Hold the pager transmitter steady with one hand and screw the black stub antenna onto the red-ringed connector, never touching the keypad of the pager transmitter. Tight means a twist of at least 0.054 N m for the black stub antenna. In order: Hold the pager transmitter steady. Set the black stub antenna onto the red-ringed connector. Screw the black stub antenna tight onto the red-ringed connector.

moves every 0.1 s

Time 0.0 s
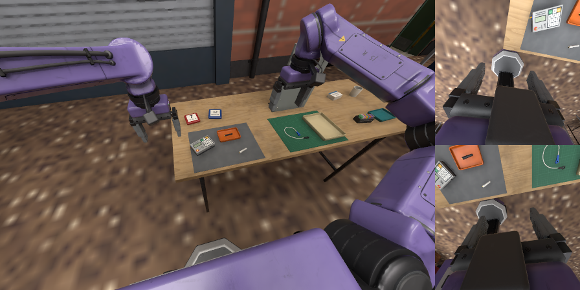C551 R560580358500600500597500524094e609550296 L455587329500600500597500524094e412518259

hold
R500502500 L500502500
R500509500e500509500 L500509500e500509500
R500518500e500518500 L500518500e500518500
R500527500e501526500 L500527500e500526500
R500532500e501530500 L500532500e500528501
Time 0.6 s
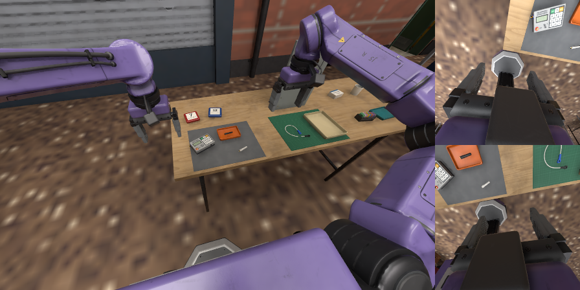C551 R559581358500600500597500524094e609550295 L455588329500600500597500524094e412518259

R500532500e501529500 L500532500e500528501
R500530500e501528500 L500530500e500528500
R500527500e500527500 L500527500e500527500
R500523499e499526500 L500524500e500526499
R500517500e498522500 L500517500e500523498
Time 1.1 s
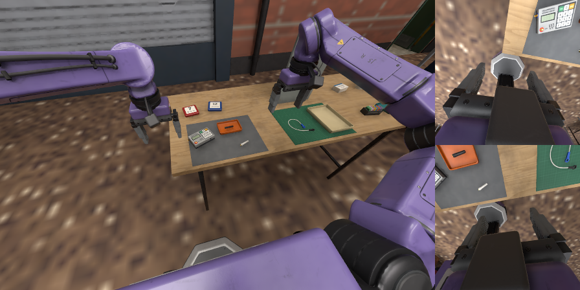C550 R559582360500600500597500525094e610552298 L455590330500600500597500525094e412519260

hold
hold
hold
hold
hold
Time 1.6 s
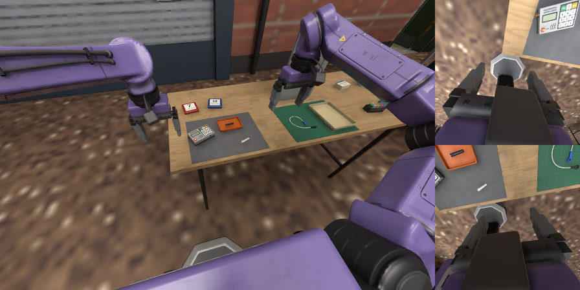C550 R560580358500600500597500525094e610550296 L456588329500600500597500525094e414519258

hold
R496503502500496502486 L500502502501503499500
R491507505499491504460 L502504505503506497495
R482514511499482508460 L504509511507513494500
R474520518499474512468 L507514517510519490494
R465527524500465517500 L508518523514525488500
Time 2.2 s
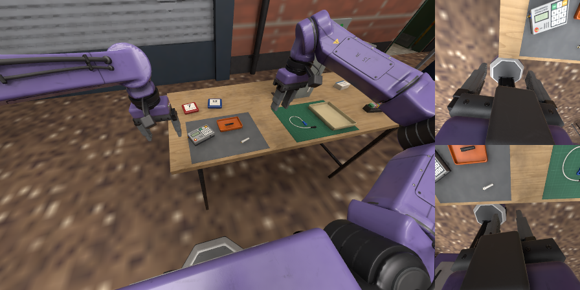C550 R555584362493600498591507541029e609552299 L457590332506600506599493512086e409521259

R458532528501459521500 L510520527517529486500
R455534530503456524500 L511521530520532486500e465536510
R455534531506455526500 L512521531523533487500e465541510
R454534531510456527500 L512521531525532488500
R454535531513456528500 L511520530526530489500
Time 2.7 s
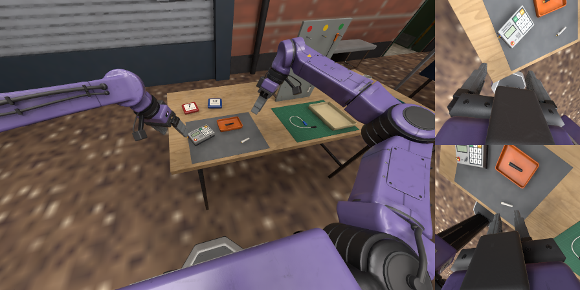C550 R537598373464593488544528586029e600559309 L462599344531592525591479464086e396536263

R454535531516458529500 L511519529528529491500
R455534531517459529500 L511519528529527492500
R459531529518464527500 L510518526528524493500
R464526525517470524500 L508515523525521494500
R473520518513479519500 L505511518520515496500
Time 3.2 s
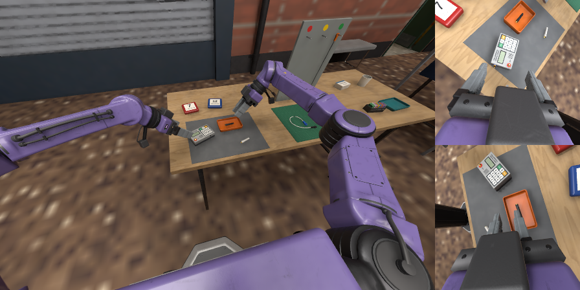C550 R519611386440577479481511597029e583571319 L467607355554574541567492426086e388553266

R481513512509486514500 L504507512514510497500
R490507507506492508500 L502503506508505498500
R496503503
hold
hold
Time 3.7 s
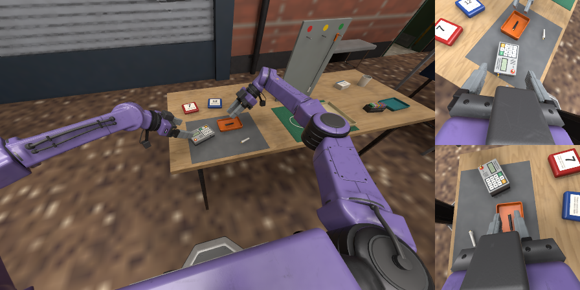C550 R514615389433571477467500594029e575574321 L468608358560567544560500420086e386559266

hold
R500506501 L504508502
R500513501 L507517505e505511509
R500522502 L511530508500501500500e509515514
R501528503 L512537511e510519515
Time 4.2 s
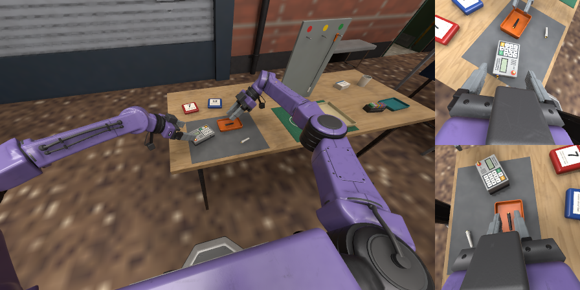C550 R514619389433571477467500594029e574576321 L470615360560567544559500420086e388562269

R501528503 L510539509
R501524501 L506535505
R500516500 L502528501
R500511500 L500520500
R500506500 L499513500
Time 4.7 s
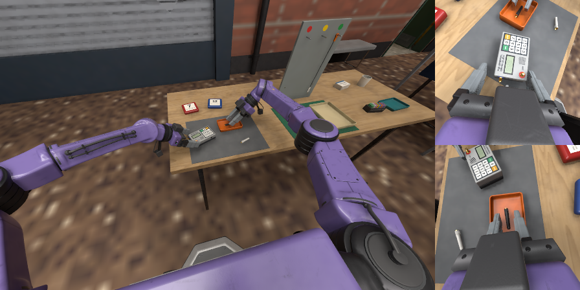C550 R515628390433571477467500594029e572580322 L472627362560567544559500419086e390568273

hold
hold
hold
hold
R499500499 L500500496500502501500
R499500499500500500471 L501500492500503501460
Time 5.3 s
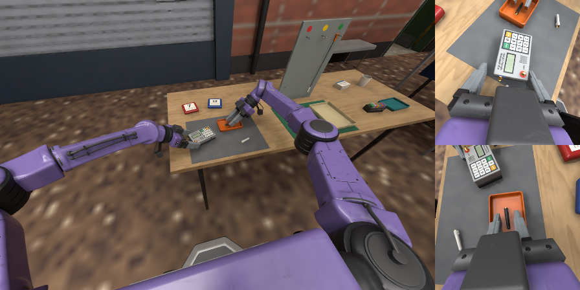C550 R515628390433571477467500594029e572581322 L472629361561567543558500419086e391569273

R499500499 L502500492500503500460
L502499495500501500460
L501499499500500500490
R500499499 L500499499500500500490
R500495499 L500499499500500500490
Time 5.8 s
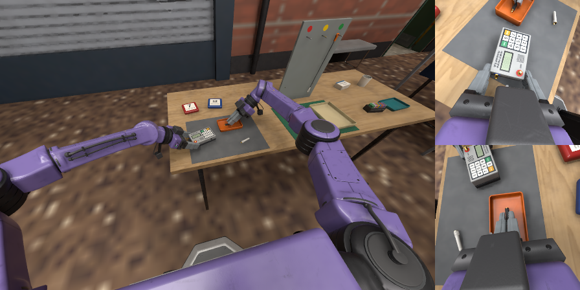C550 R515628389433571477467500594007e573581321 L473629360561567542557500418071e390568272

R500489499
R499479499501499500500
R498470498504497501500
R492466493512491503500
R487468487522484505500
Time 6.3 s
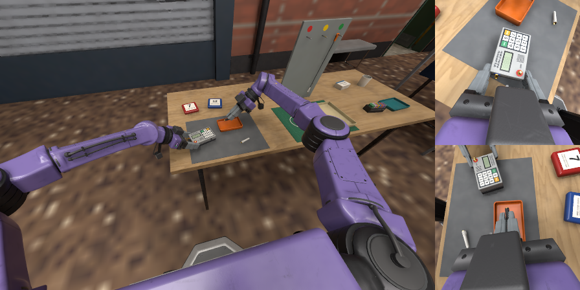C550 R513618388433571479462492592007e576577321 L473629359561567542557500418071e390568272

R480473481531476507500
R477477478538472509500
R475481476541469508500
R474484476543468507500
R474486475543467506500
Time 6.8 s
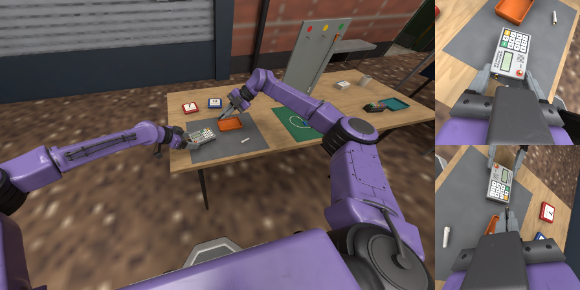C550 R503610379432573491434444550007e589574316 L473629359561567542557500418071e390568272

R474489475543467504500
R474491475543468503500
R474492476544468501500
R474494476544467500500e509503496
R474496475545467498500e506503497
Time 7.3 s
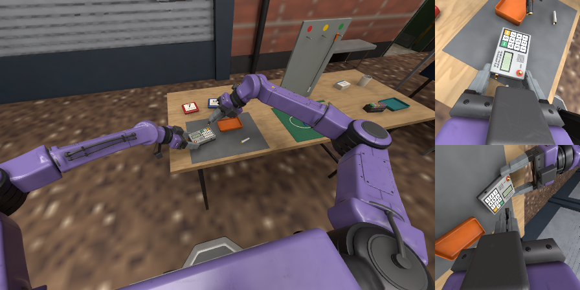C550 R492606369431572505430434473007e595575313 L473628359561567542557500418071e390568272

R474499475544467496500
R474501475544468495500
R474503475543468494500
R475505476542469493500
R478509479537473493500
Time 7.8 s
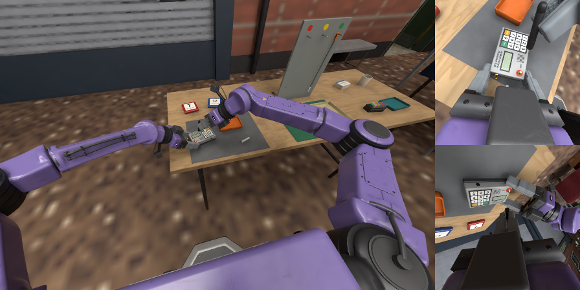C551 R482607360431570518454477414007e596575315 L473629361561567542556500417071e390569274

R482513483530479494500
R489518489519487496500
R494519494510493498500
R498517498504497499500
R500512499
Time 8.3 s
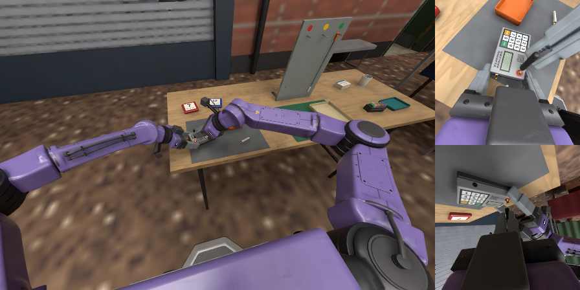C551 R478614356431569523469500405007e595576315 L473629361561567542556500417071e390569274

R500507499
R500504499
hold
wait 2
R500500499
R499500498499500500500
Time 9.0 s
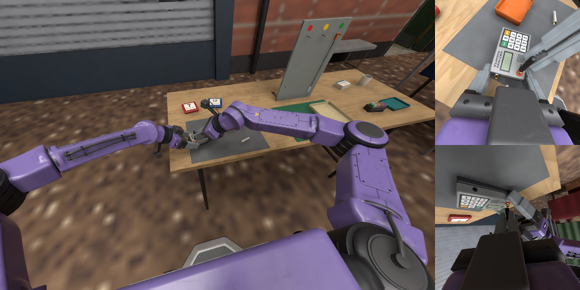C551 R478616356431569523468500405007e595577315 L473629361561567542556500417071e390569274

R498501498
R498501498
R499503499
R500503499
R500504499
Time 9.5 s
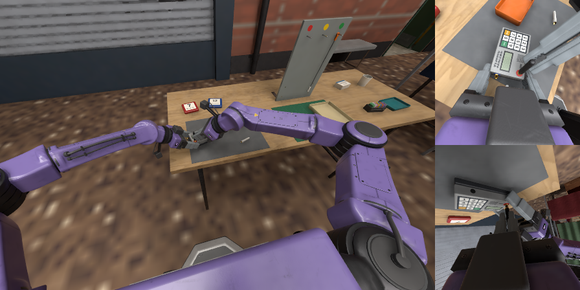C551 R478617356431569522468499405007e595577315 L473629361561567542556500417071e390569274

hold
hold
R500502500
hold
hold
R500502500500500499517
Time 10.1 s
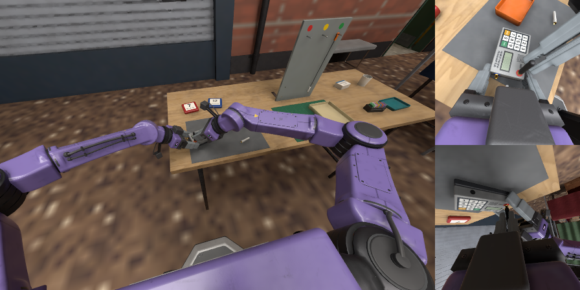C551 R478617356431569523469500405008e595577315 L473629361561567542557500418071e390569274

hold
R500501500500500500500
hold
R500499500499500497500
R499499500497500491500
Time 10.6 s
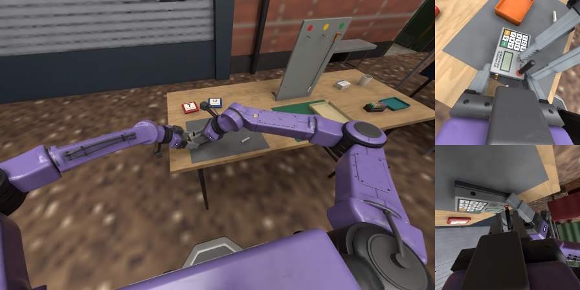C551 R478618356432570522469500405024e594577316 L473629361561567542557500417071e390569274

R497499501494500483500
R497500501492500476500
R496500500490500471500
R497499500490500469500
R498499500490500469496
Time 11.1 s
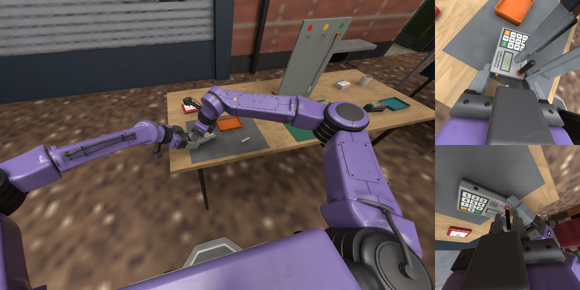C551 R476618356462592512469500405024e579566321 L473629361561567542556500417071e390569274

R498499500490500469500
R498499500491500471500
R498498500492500474500
R499498500495488481500
R500498499498466489500
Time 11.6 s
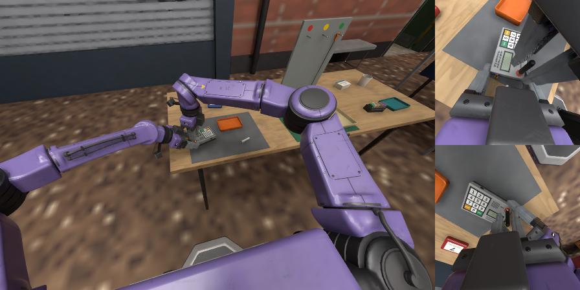C551 R476617356498600500475500403020e554556321 L473629361561567542556500417071e390569274

R500499500500445496497
R501500500500434499500
R500500500500430500500
R500500500500430500500
R500500500500429501500
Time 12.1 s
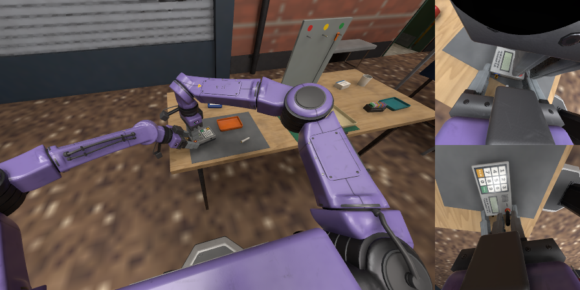C551 R476617356501600500565499424017e551554320 L473629361561567542556500417071e390569274

R500499500500429501500
R500499500500429500500
R500500499500429500500
R500500499500442500500
R500500500500464500500
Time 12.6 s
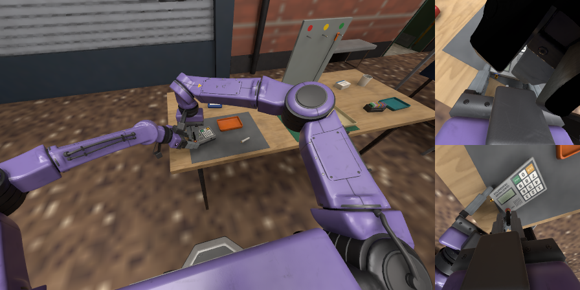C551 R476617356500600500599500511017e551553320 L473629361561567542556500417071e390569274

hold
R500500500
hold
hold
R500500500500500500494
hold
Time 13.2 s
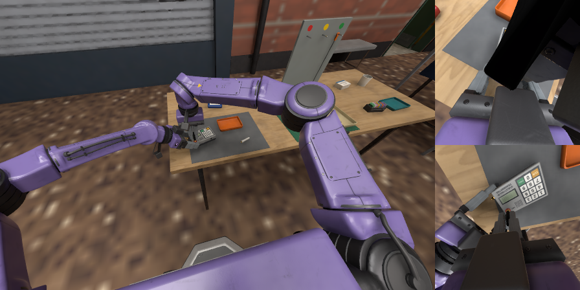C551 R476617356500600500598500518012e551553320 L473629361561567542556500417071e390569274

R500500500500500500497
hold
R500499499500500500497 L501499500
hold
R500500499500511500500
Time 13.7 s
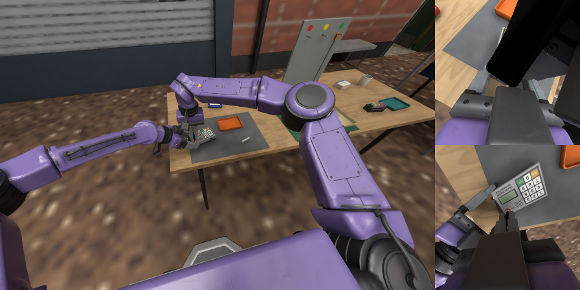C551 R476617356500600500598500518008e551553320 L473629361561567542556500417071e390569274

R500500499500532500500
R500500500500552500500
R500500500500562500500
R500500500500566500500
R500501500500566500500
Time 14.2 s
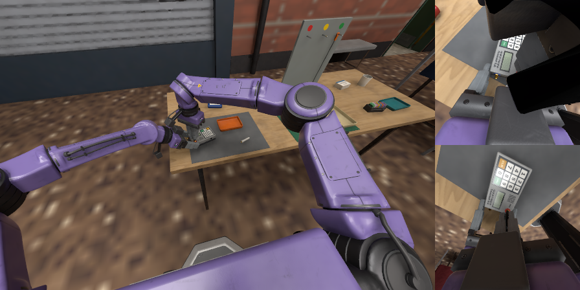C551 R476617356501600500583499445008e551554320 L473629361561567542556500417071e390569274

R500501500500566500500
R500501500500566500500
R500501500500566500500
R500501500500566500500
R500501500500566500500e502506503
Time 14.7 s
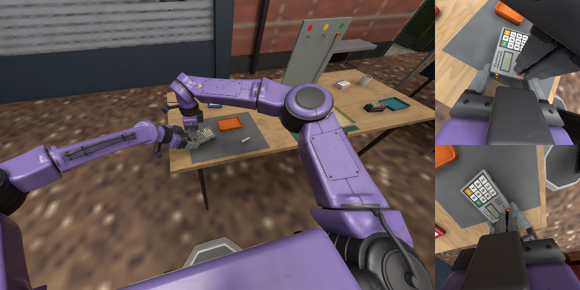C551 R476618356500600499501499400008e551555321 L473629361561567542556500417071e390569274

R500501500501566500500
R500501500501567500500
R500501500500567500500
R499501500500566500500
R499500500500566500500
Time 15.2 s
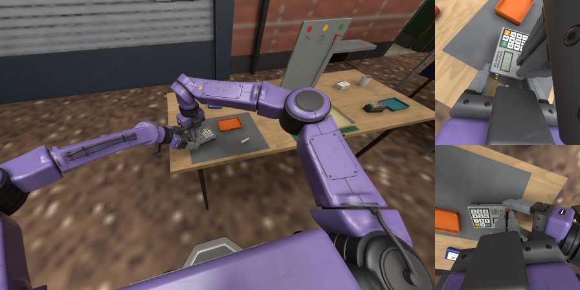C550 R475618354500600500418500442008e552557320 L473629360561567542557500418071e390568272

R500501500500566500500
R500501500500566500500
R500501500500566500500
R500501500500566499500
R500501500500566499500
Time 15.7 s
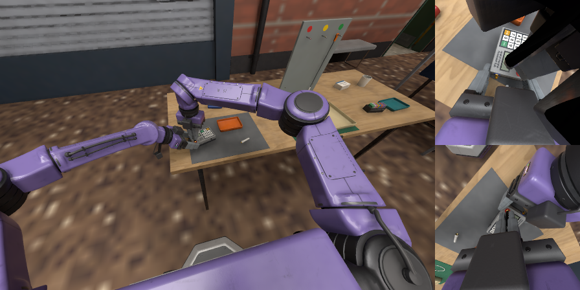C550 R475618354500600500406500535008e552558320 L473629360561567542557500418071e390568272

R500501500500566500500
R500501500500566500500
R500501500500566500500
R500501500500567500500
R500501500500567500500
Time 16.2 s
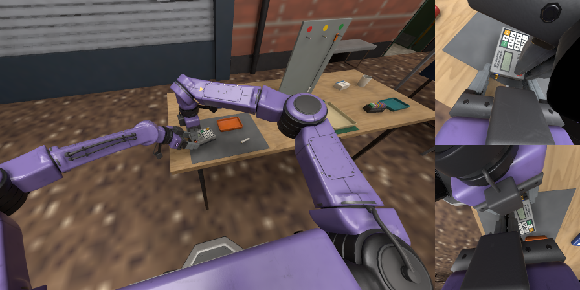C550 R475618354500600500476500597008e552561321 L473629360561567542557500418071e390568272

R500501500500566500500e501511502
R500501500500566500500
R500501500500554500500
R500500500500534500500
hold
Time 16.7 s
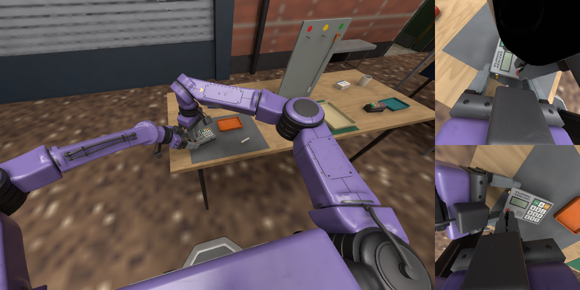C550 R475617354500600500550500587008e552564321 L473628360561567542557500418071e390568272

R500501500500504500500
hold
hold
R500501500500500500510
hold
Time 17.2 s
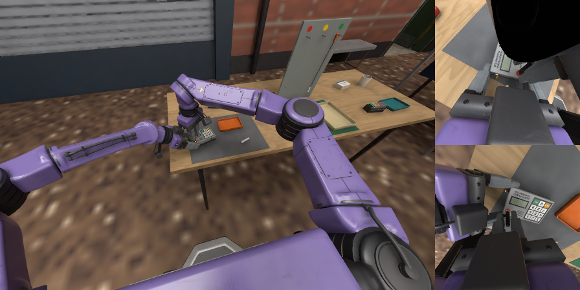C550 R475618355500600500552500586018e552564322 L473628360561567542557500418071e390568272

R500500499
hold
R500499499500496500500
R500499500500477500500
R500500500500454500500
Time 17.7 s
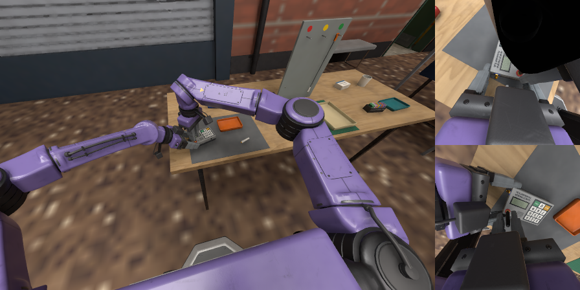C550 R475617354500600500540500592018e552564322 L473628359561567542557500418071e390568272

R500500500500437500500
R500499500500431500500
R500499500500429500500
R500499500500429500500
R500499500500428500500
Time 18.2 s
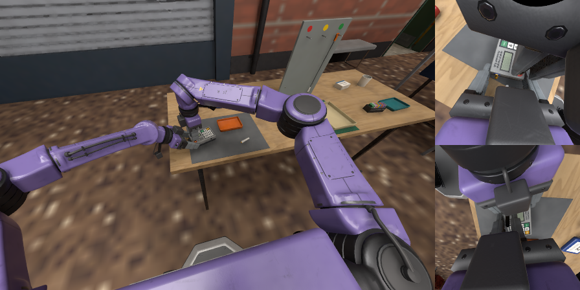C550 R475617355500600500444500583018e552561321 L473628359561567542557500418071e390568272

R500499500500429500500
R500500499500429500500
R500500499500429500500
R500499500500429501500
R500499500499429500500
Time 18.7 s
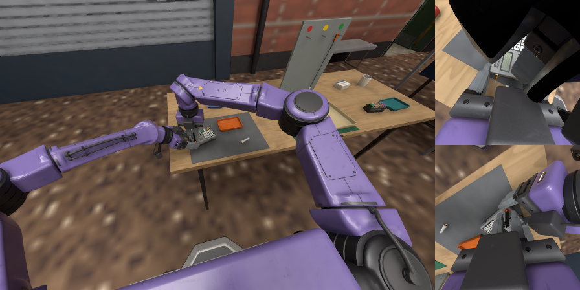C550 R475617354500600500400500493018e552558320 L473628359561567542557500418071e390568272

R501499500500429500500
R500499500500428500500
R500499499500428501500
R500500499500429500500
R500500499500429500500
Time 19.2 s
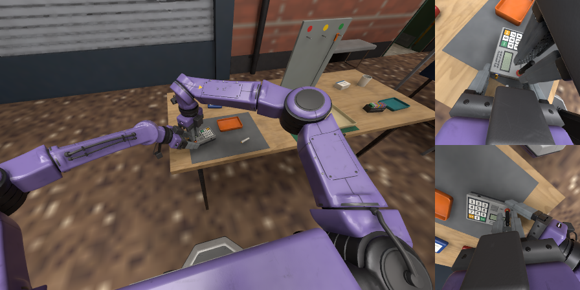C550 R475617354500600500456500410018e551556320 L473628359561567542557500418071e390568272

R500500500500429500500
R500500500499429500500
R500499500499429500500
R500499500500429500500
R500499500500428501500
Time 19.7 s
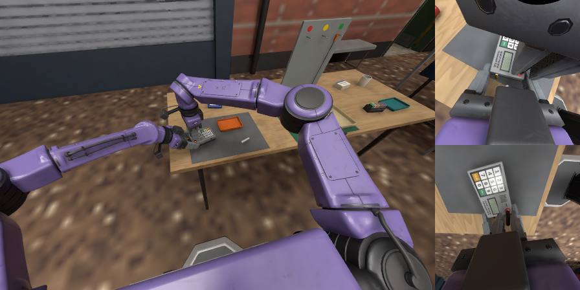C550 R475617354501600500556500417018e551554319 L473628359561567542557500418071e390568272

R500500499500428500500
R501500500500429500500
R500500500500429500500
R500500500499433500500
R500500500499452500500
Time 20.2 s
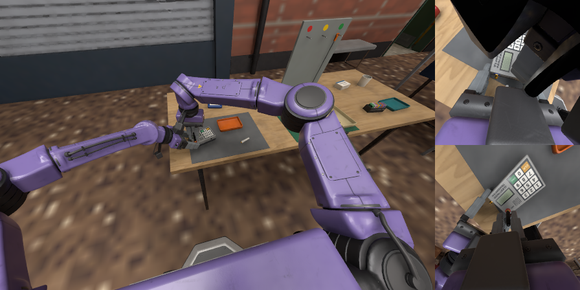C550 R475617354500600500600500504018e551553319 L473628359561567542557500418071e390568272

R500500499500474500500
hold
hold
hold
R500499500500500500494
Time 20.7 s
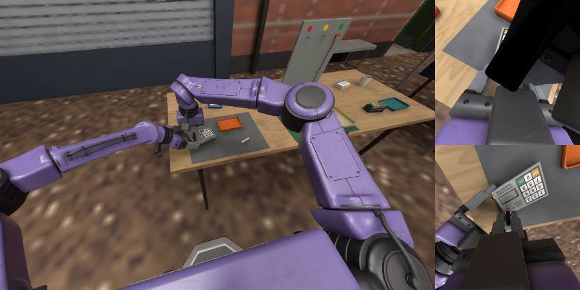C550 R475617354500600500598500518018e551553319 L473628359561567542557500418071e390568272

hold
R500500500500500500496
hold
R500500500500500500497
hold
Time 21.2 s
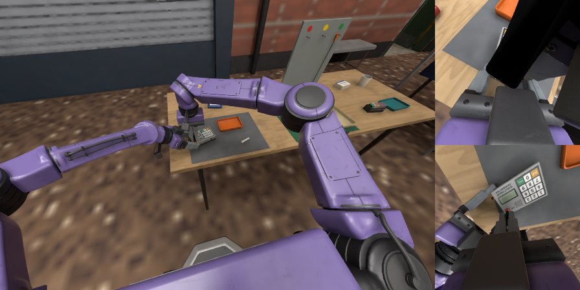C550 R475617354500600500598500518008e551553319 L473628359561567542557500418071e390568272

R500500500500504500500
R500500500500524500500
R500500500500546500500
R500500500500563500500
R500501500500569500500
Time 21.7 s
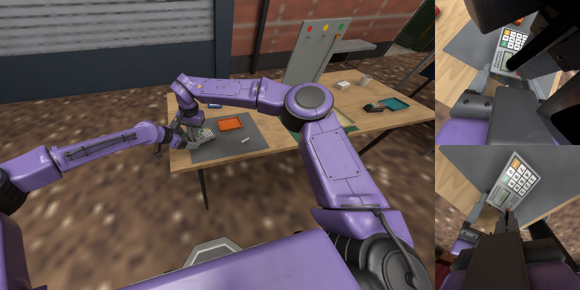C550 R475617354501600500594499467008e551553319 L473628360561567542557500418071e390568272

R500501500500571500500
R500501500500571500500
R500501500500571500500
R500501500500571500500
R500501499500571500500
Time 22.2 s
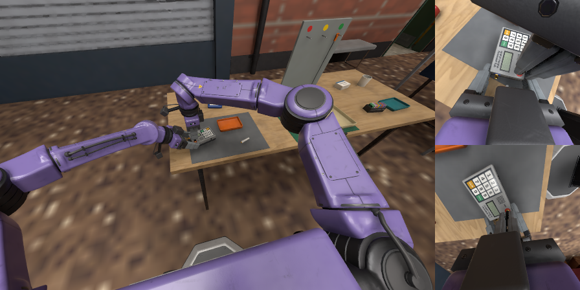C550 R475617354500600499519499402008e551554319 L473629360561568542557500418071e390568272

R500501499500571499500
R500501499500571499500
R500501500500572499500
R500501500500572500500e501508503
R500501500500571500500
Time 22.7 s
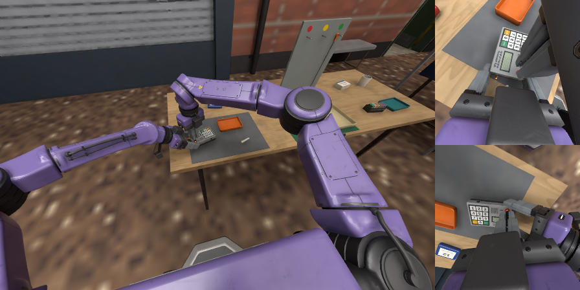C550 R475617354500600500425500434008e551556320 L473629360561568542557500418071e390568272

R500501500500571500500
R500501500500571500500
R500501500500572499500
R500501500500571499500
R500501500500571500500
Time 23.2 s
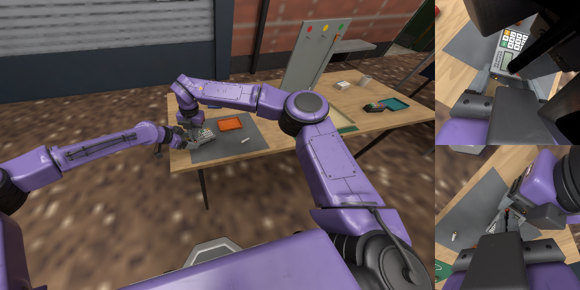C550 R475618354501600500405501532008e552558320 L473629360561568542557500418071e390568272

R500501500500571500500
R500501500500571500500
R500501500500572500500
R500501500500572500500
R500501500500571500500
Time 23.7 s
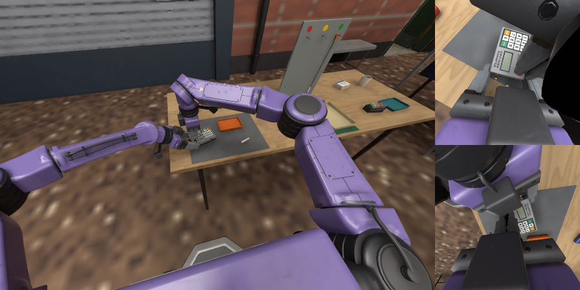C550 R475618354500600500480500598008e552561321 L473629360561568542557500418071e390568272

R500501500500571500500
R500501500500567500500
R500501500500548500500
R500501500500526500500
hold
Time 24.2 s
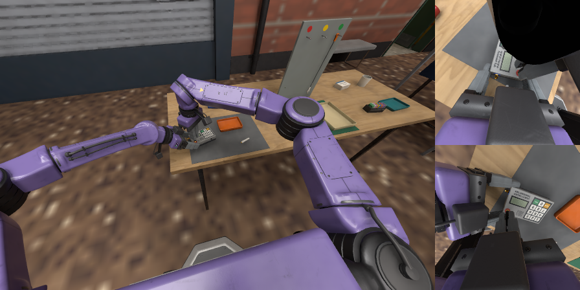C550 R475618354501600500551500586008e552563321 L473629360561567542557500418071e390568272

hold
hold
hold
R500501500500499500511
hold
hold
